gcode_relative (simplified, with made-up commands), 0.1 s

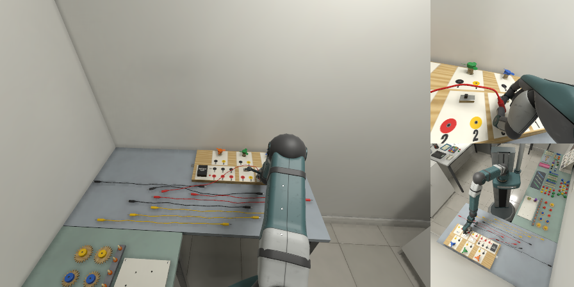R 625 -360 46, 41 8 -91, 51 -84 16, 1, tips 17 34 106, 19 56 108, 6 45 63. Base. Camera 20 141 873, 72 -29 -63, -37 -93 0

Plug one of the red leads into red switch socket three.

G91 G1 X0.2 Y0.6 Z-0.3 A0.9 B-0.3 C-0.4 S0.0
